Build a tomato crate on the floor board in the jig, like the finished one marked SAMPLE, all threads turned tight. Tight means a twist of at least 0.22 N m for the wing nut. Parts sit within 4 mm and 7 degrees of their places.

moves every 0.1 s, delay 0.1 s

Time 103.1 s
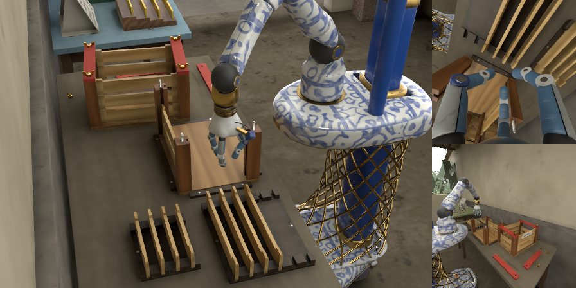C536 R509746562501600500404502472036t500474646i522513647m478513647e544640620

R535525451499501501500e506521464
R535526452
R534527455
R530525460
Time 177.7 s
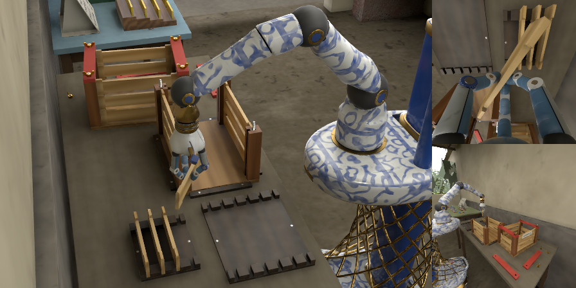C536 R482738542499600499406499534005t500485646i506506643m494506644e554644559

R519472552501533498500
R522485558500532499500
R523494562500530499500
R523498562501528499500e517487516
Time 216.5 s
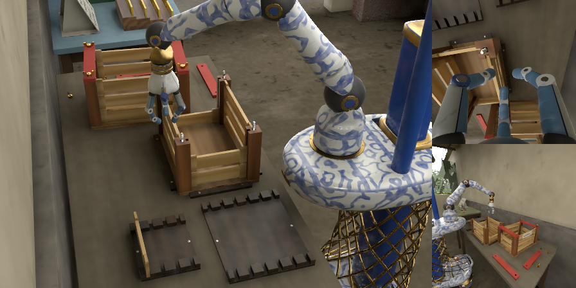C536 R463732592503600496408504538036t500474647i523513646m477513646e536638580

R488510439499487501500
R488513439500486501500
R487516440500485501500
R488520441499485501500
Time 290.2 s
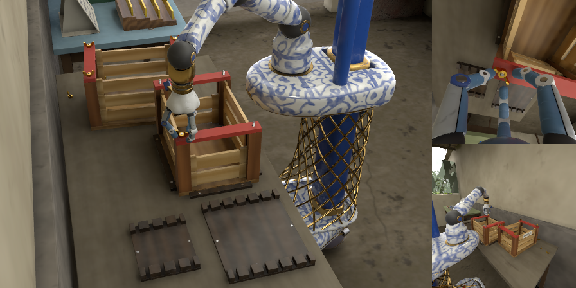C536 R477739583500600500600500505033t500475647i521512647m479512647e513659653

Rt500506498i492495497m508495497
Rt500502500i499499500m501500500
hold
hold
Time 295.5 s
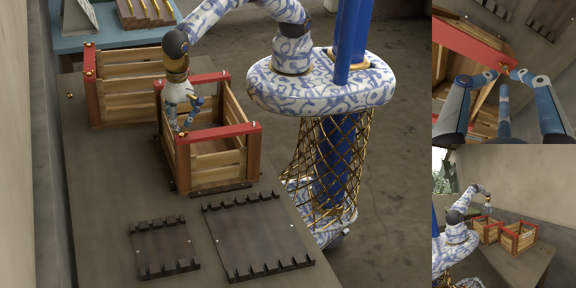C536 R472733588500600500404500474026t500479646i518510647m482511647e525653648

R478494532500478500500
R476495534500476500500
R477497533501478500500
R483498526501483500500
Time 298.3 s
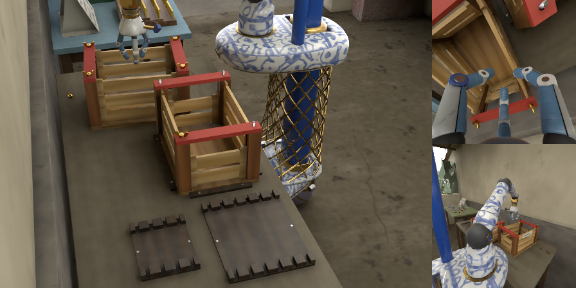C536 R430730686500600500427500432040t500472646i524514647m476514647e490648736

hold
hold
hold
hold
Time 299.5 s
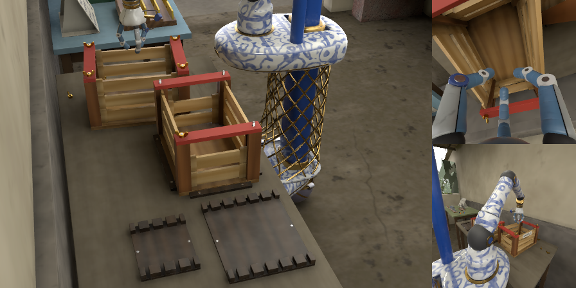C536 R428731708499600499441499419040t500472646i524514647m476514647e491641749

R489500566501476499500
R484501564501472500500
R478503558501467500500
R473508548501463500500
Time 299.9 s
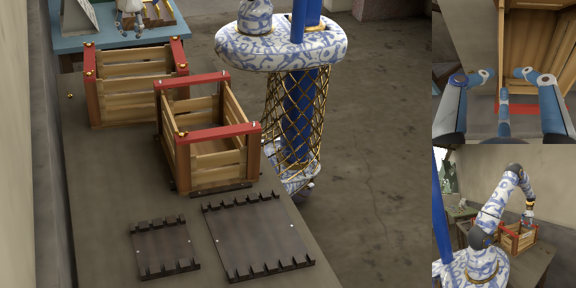C536 R422731736499600500476499403040t500472646i524514647m476514647e491636764

R467524536501463500500
R463539525501465500500
R461550517500469500500
R463555512500474500500
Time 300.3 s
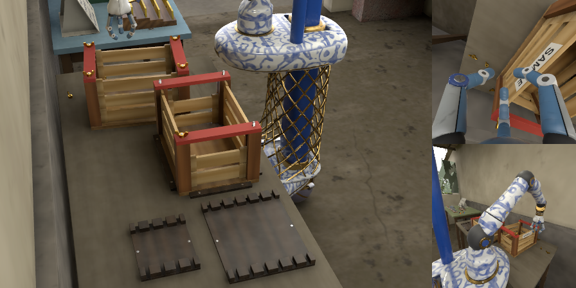C536 R407743750501600500529500404040t500472646i524514647m476514647e480644772

R465558507500478501500
R466558504500481502500
R468557502500483502500
R472552501500485502500
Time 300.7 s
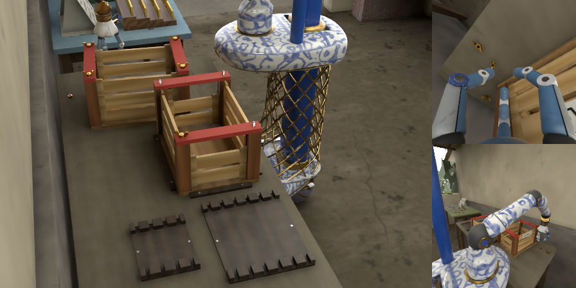C536 R392767753501600500557499418040t500472646i524514647m476514647e463665774

R479540500500490502500
R486527499500494501500
R493514499501497501500
hold
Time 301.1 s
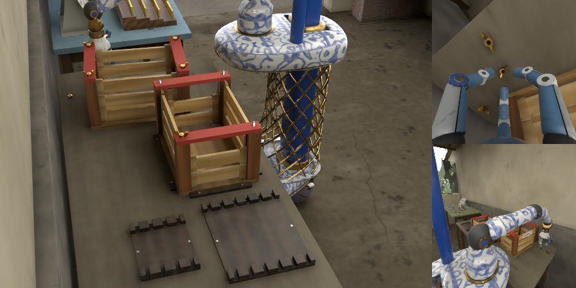C536 R384783754501600500568499427040t500472646i524514647m476514647e456685773

R500500499500500501500
hold
R500500499
hold
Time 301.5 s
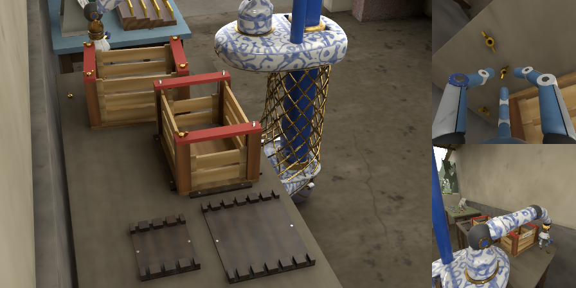C536 R384783754500600500568500427040t500472646i524514647m476514647e455686772

hold
hold
R500507498500499500500
R499514496500498500500
R499517497
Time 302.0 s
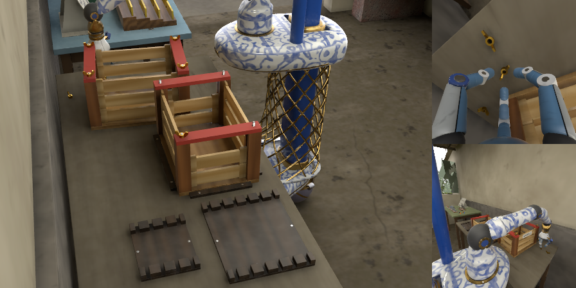C536 R384784753500600500569500427040t500472646i524514647m476514647e455687772

R500516499
R500514500
R500511500
hold
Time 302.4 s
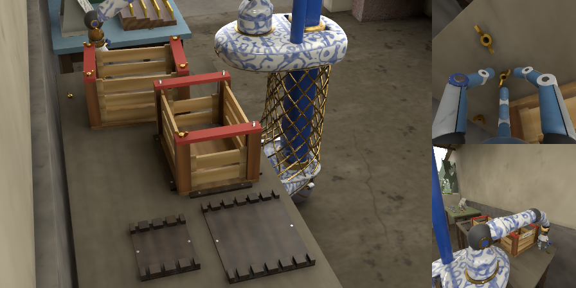C536 R384791752500600500570500428040t500472646i524514647m476514647e454693771

R500503501
hold
hold
Rt500504500i496498500m504497500
hold
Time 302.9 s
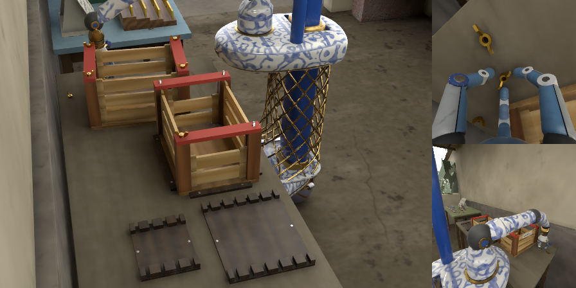C536 R384792752500600500570500428039t500472646i524514646m476514646e454693771

Rt500504500
Rt500504500i496498500m504497500
Rt500504500i496498500m504498500
Rt500504500i496498500m504498500
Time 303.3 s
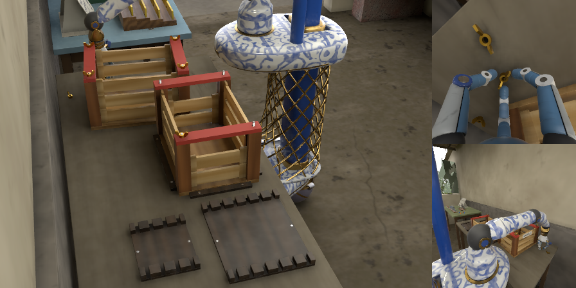C536 R384792752500600500570500428030t500478646i520512646m480512646e454693771

Rt500504500i496498500m504498500
Rt500504500i496498500m504498500
Rt500504500i496497500m503498500
Rt500504500m503498500
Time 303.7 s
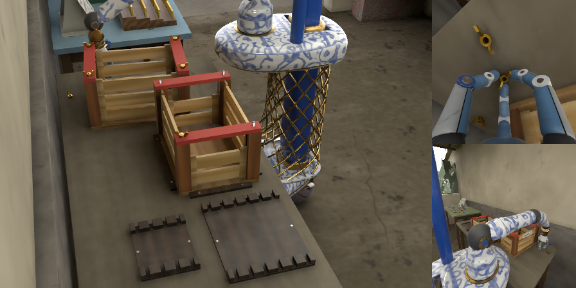C536 R384792752500600500570500428021t500483646i516510646m484509646e454693771

Rt500504500i497497500m503498500
Rt500504500i496498500m503498500
Rt500499500i496497500m504497500
Rt500501500i499499500m500499500
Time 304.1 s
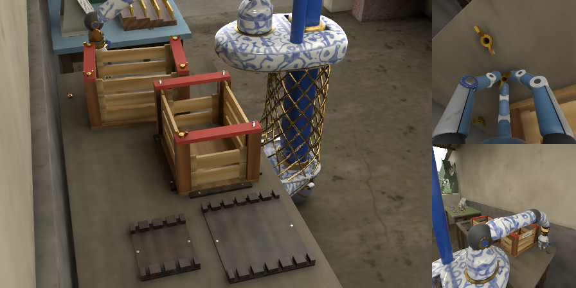C536 R384792753500600500570500428015t500485647i514509647m487508647e454693771

Rt500505498i495497498m504498498
Rt500509496i492495495m507496496
Rt500510495i489493494m509494495
Rt500509496i490493494
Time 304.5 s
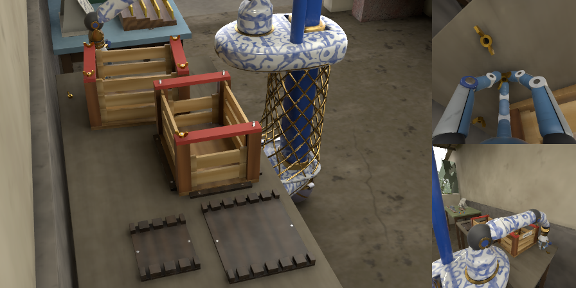C536 R384792753500600500570500428012t500486646i512508646m489507646e454693771

hold
Ri491492495
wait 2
R501491499
R501477499
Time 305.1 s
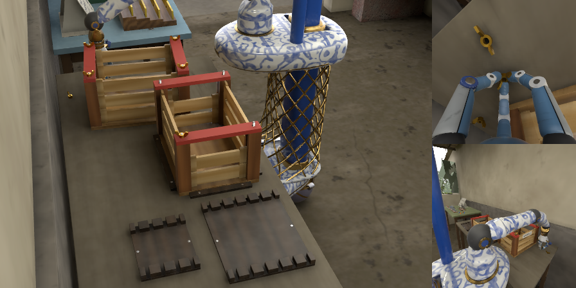C536 R384792753500600500570500428011t500486646i512508646m490506646e454693771

R501457501
R501444501
R502436500
R503433499
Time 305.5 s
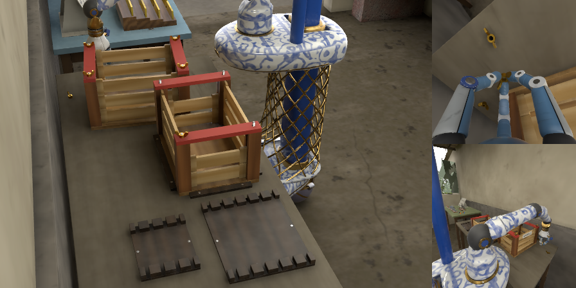C536 R384776753499600500570500428011t500486646i512508646m490506645e457682772

R506432498t500510496i492491494m507496496
R510434495
R520439489500496499500
R531445481500491499500
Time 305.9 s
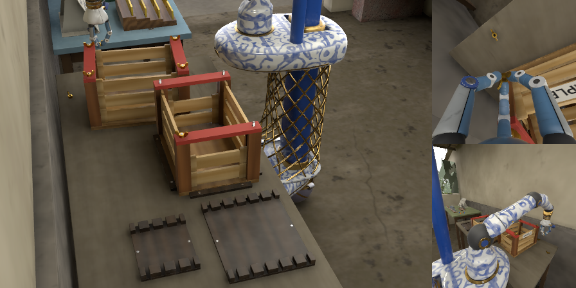C536 R386748752499600500570501428011t500486647i512507646m490506645e463666773

R542456474500481499500
R549468469500471499500
R554480466500469499500
R556489465500471499500m505495496
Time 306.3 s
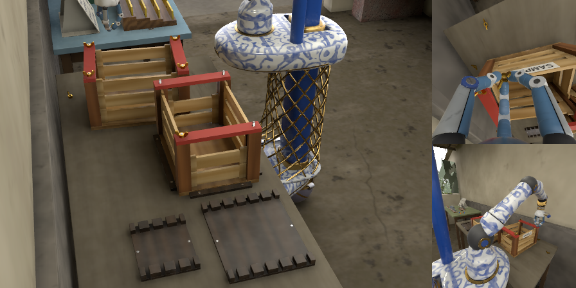C536 R403729741499600500586501449011t500486647i513507646m490506645e476647773

R557495464500470499500
R557499464500467498500
R558501464500467498500
R558502463500470499500
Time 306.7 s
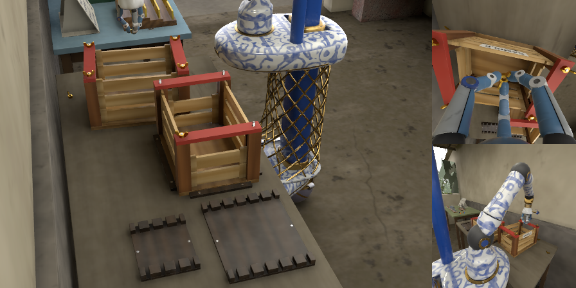C536 R427726726499600500600501493011t500486647i512507646m490506645e489636771

R558502463500477499500
R558502464500486499500i492491495m505496498
R557503464500493499500
R557504464
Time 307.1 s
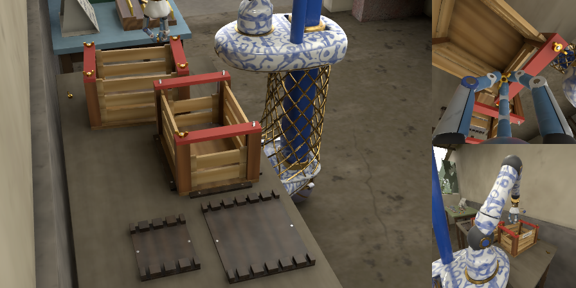C536 R452727711499600500596500526011t500486647i512507646m490506645e499630768

R557504465
R557504465
R557504465
R556504465
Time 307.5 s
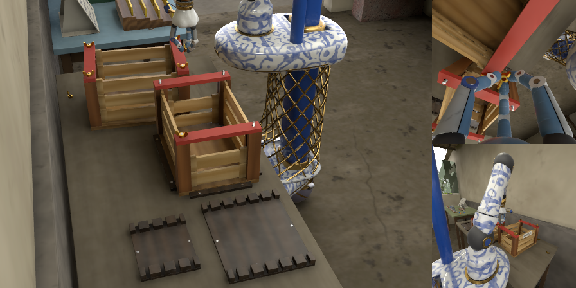C536 R476729696500600500596500528011t500486647i512507646m490506646e506629761

R554504466
R549505469
R537504477
R525502485t501510494i492490494m504496497
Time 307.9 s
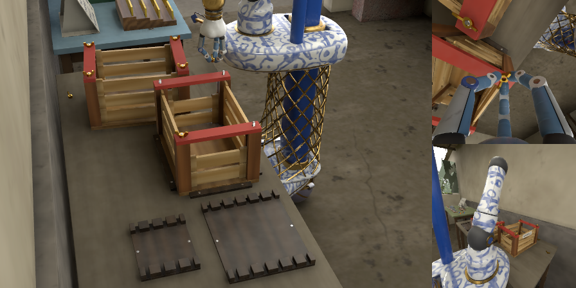C536 R500731681500600501596500528011t500486647i512507646m490506646e509630752

R512500493
hold
R500500500
hold
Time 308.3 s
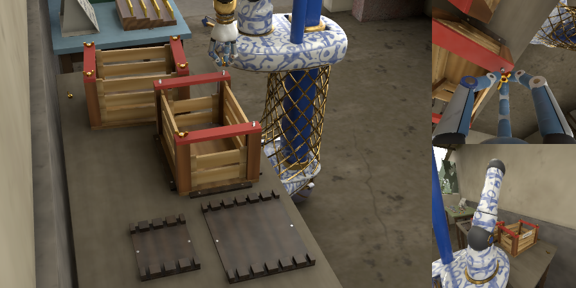C536 R506731677500600500596500528011t500486646i513507646m490506645e509631749

Rt501510495i492491495m503496498
hold
hold
R500505499
R500509499
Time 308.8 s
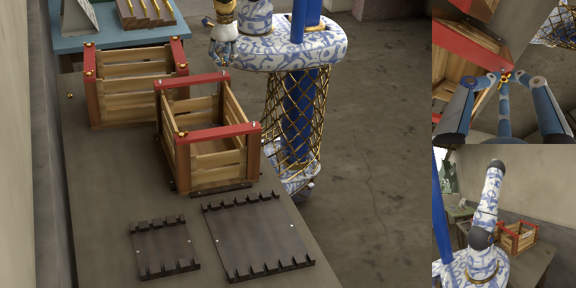C536 R506731677500600500596500528011t500486646i513507646m490506645e509631749

R499511499
R499509499
R500505499
hold
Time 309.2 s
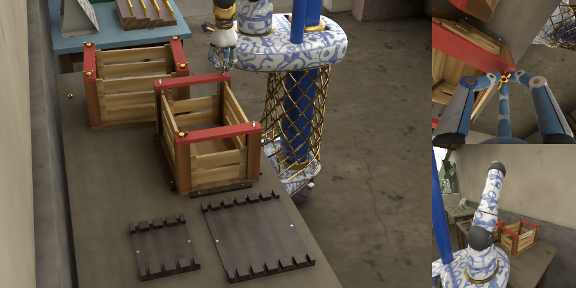C536 R506736676500600500596499528011t500486646i513507646m490506645e508633747

hold
Rt501510495m502496498
hold
R500501500
hold
R501502500
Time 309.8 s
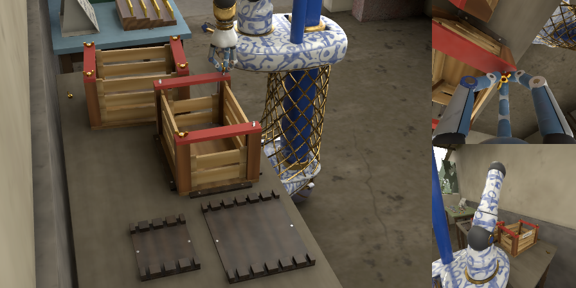C536 R506736676500600500596500528011t500486646i512507646m489506645e507633747

R501502500
R501502501
R500502502
hold
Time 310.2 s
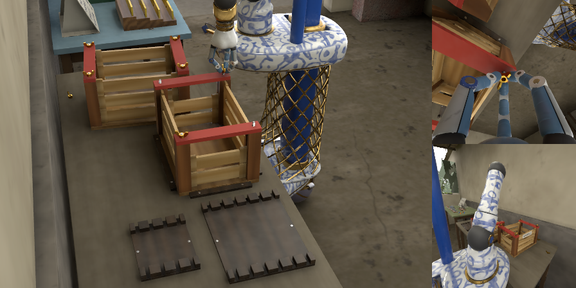C536 R506737676500600500596500528011t500486646i512507646m489506645e507633746

R499501501
R498502500
R499502499
R500502499
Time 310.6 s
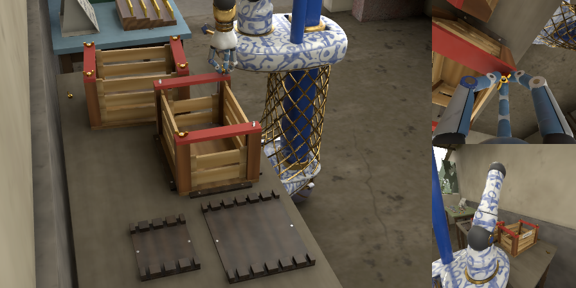C536 R506738676500600500596500528011t500486646i512507646m489506645e507633746

hold
R500501500
R500502500
hold
hold
R500500500
hold
hold
hold
R500500500t501510495i492490494m502497499
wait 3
Rt501507497i494493496
Rt500502499i498498499m501499500
Rt500499500i501500500m499500500
Rt500499500i501500500m498501500
Rt500498500i502501500
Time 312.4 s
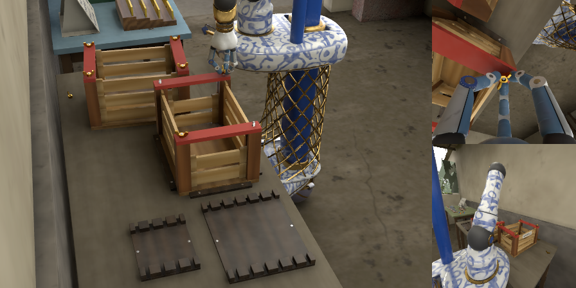C536 R506738676500600500596500528014t500484646i513508646m489507646e507633746

Rt500498500i502501500m497501500
Rt500494500i506503500m494503500
Rt500489500i512506500m489507501
Rt500490500m490506501
Ri506503501
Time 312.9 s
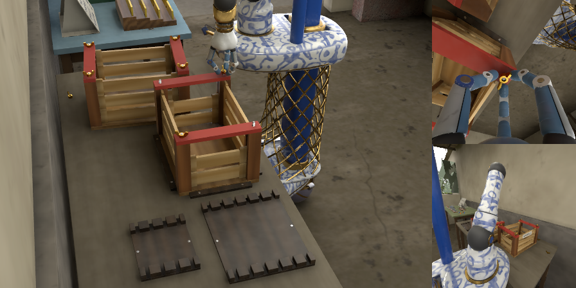C536 R506738676500600500596500528027t500477646i519511646m482510646e507633746

hold
Rt500499500
Rm499501500
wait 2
R505498511
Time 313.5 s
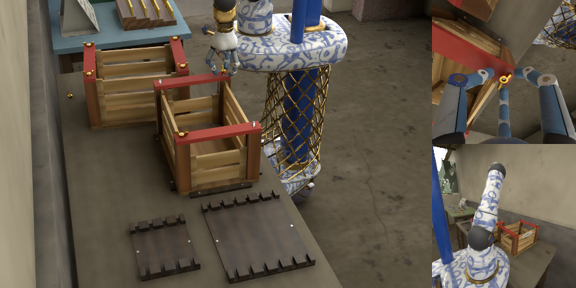C536 R506738676500600500596500528042t500471646i525515647m475515647e507633746

R511497520
R516497519
R518499511500499500500
R518500500
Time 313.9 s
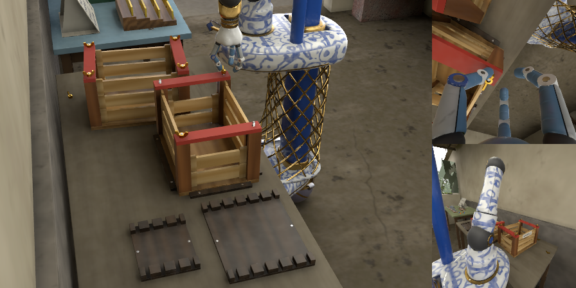C536 R511737683500600500596500528043t500469647i525515647m475515647e511630750

R518500492
R512500485t500504499
R505500479t500505499
R495500480
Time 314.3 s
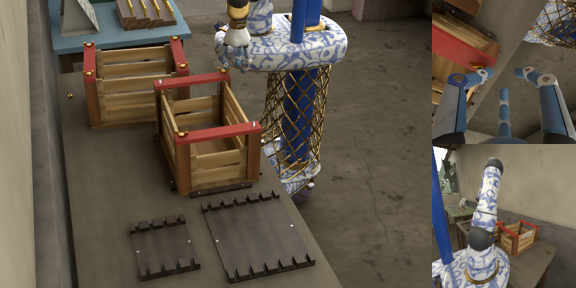C536 R517737680500600500596500529042t500471646i525515647m475515647e512630748

R486500485
R481500494499499500500t500497501
R480501503t500495502
R484501513500499500500t500494502
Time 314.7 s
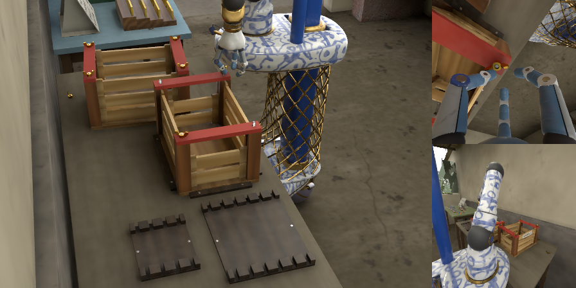C536 R512737675500600500595500530039t500476645i525515647m475515647e509633745

R491500519t500494502
R501500519t500495501
R509500517
R516500510
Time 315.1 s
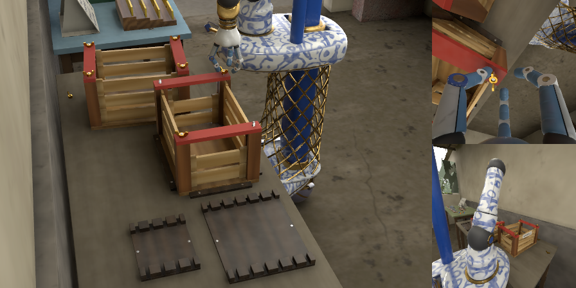C536 R510738682500600499595500530044t500467648i525515647m475515647e509631749

R519500502t500502499
R518500492500499500500t500504499
R513500484t500506499
R504500478t500506499
